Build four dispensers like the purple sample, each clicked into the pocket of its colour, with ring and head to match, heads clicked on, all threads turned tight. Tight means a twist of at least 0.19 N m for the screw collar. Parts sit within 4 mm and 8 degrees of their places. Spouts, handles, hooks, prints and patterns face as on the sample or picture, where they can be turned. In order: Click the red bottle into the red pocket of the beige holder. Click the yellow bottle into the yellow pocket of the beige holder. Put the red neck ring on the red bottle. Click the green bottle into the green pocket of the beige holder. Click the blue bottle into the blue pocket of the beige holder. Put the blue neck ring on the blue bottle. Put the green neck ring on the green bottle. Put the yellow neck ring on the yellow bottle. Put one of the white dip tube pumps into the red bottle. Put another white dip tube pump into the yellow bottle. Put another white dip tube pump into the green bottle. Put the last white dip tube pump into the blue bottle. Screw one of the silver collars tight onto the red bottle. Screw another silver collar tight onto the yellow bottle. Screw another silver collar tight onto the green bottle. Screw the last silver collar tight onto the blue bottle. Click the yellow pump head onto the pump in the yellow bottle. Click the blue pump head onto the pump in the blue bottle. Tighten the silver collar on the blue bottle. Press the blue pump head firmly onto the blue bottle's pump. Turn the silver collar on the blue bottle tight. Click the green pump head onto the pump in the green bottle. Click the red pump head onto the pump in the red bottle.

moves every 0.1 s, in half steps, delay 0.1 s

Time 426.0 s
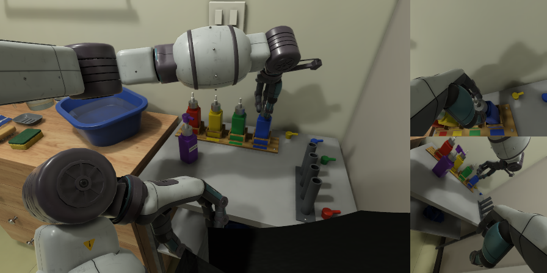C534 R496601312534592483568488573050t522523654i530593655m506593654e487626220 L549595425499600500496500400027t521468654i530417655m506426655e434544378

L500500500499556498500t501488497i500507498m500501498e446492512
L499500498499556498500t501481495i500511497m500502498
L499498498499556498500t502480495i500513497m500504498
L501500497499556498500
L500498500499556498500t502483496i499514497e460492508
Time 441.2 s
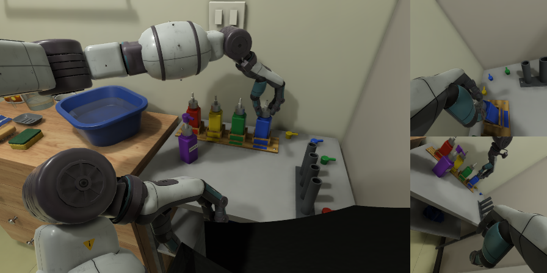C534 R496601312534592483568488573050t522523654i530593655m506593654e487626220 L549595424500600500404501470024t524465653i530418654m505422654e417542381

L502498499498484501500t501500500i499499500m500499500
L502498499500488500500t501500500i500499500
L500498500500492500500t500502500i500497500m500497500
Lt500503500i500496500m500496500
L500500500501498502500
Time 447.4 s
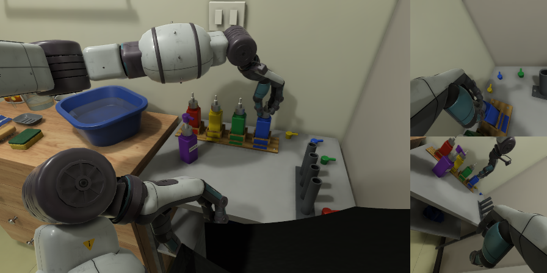C534 R496601312534592483568488573050t522523654i530593655m506593654e487626220 L550595424501600500415501447021t520464653i531421654m505423654e416543381

L499504503t503477493i499515495m501507497
L499506503t500496499i500503499m500501499
Lt500501500i500499500m500499500
L498506501
L498506501i500499500m500499500
Lt500501500m500499500
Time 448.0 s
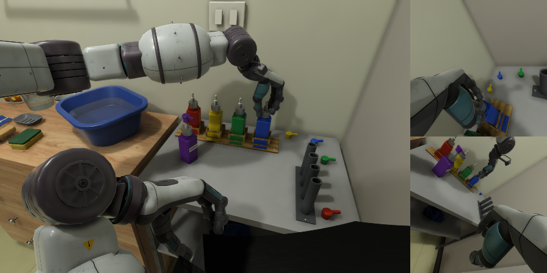C534 R496601312534592483568488573050t522523654i530593655m506593654e487626220 L550596424501600500415501447026t520466653i531419654m505421654e416543381

Lt500504500i500497500m500496500
Lt500508500i499492500m500490500
Lt501507500i498490500m501491500
Lt501504500i499493500
Li499499500
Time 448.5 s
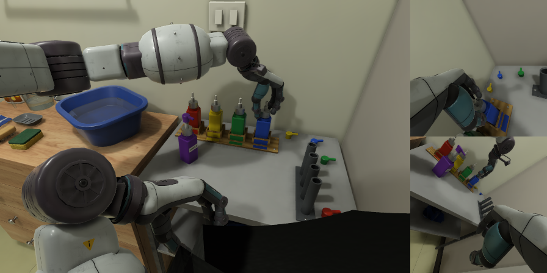C534 R496601312534592483568488573050t522523654i530593655m506593654e487626220 L549596424500600500415500447042t521473653i530410654m505412654e416543381

Lt501499500i500502500
L500498500t500497500i500501500m500501500
L500486500t500495500i500503500m500504500
L500470500498496501500i500504500
L502452499498486501500i500504500m500504500
L505446497498476501500t500498500i500502500m500501500
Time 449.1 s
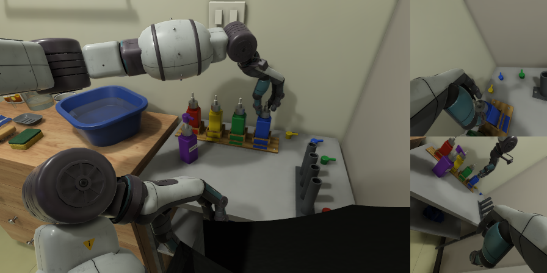C534 R496601312534592483568488573050t522523654i530593655m506593654e487626220 L550591424500600499418500443034t521469653i530414654m506415654e417541381

L517448494499468498500t501488497i500507498m500503499
L530458493499462498500t500499500i500502500m500500501
L540478490497460499500t501494499i500505499m500502500e551486500
L543498488498460501500t500506502i500497501m500499501
L543514488500460500500i500498501
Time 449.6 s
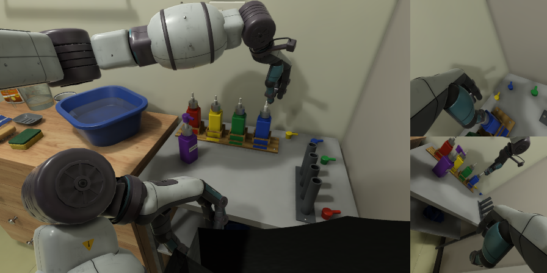C534 R496601312534592483568488573050t522523654i530593655m506593654e487626220 L556582423502600498438500422025t522463652i530418654m506417654e423538382

L541518489502462499500
L538524491499462498500
L535526494499460498500
L534530497500460500500
L531532501500462500500e562506477
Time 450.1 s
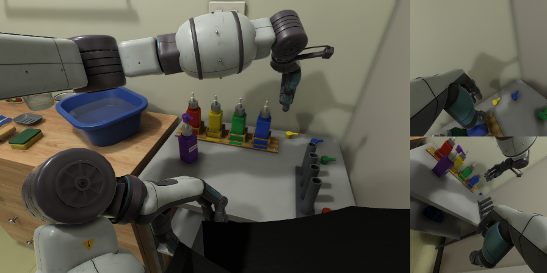C534 R496601312534592483568488573050t522523654i530593655m506593654e487626220 L566587421504600498469499405032t522468653i530416655m506416655e439540378

L529534504500462500500e561506475
L526534508501460497500e561508475
L524538509501460497500
L522536514502462499500
L520536519502462499500
